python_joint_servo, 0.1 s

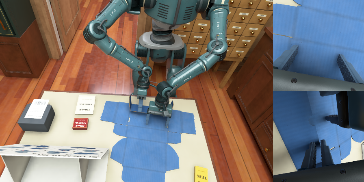R joints 77 32 -124 107 25 -63 24, 451 -148 36, 54 -5 -84, 83 -11 54, 12. L joints 71 -6 -113 54 69 -54 64, 526 -60 17, 28 -4 -96, -15 -99 0, 90. Torso joints 445. Base. Camera 1026 -233 809, -67 6 -74, 0 100 8
right.servo_j([1.336, 0.559, -2.171, 1.865, 0.444, -1.095, 0.414])
right.gripper.move(0.012)
left.servo_j([1.238, -0.104, -1.964, 0.936, 1.205, -0.951, 1.123])
left.gripper.move(0.090)
torso.move(0.445)
base.move(0.000, 0.000, 0.000)

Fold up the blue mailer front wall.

right.servo_j([1.343, 0.575, -2.169, 1.892, 0.440, -1.117, 0.417])
left.servo_j([1.202, -0.127, -1.977, 0.882, 1.224, -0.953, 1.074])
torso.move(0.443)
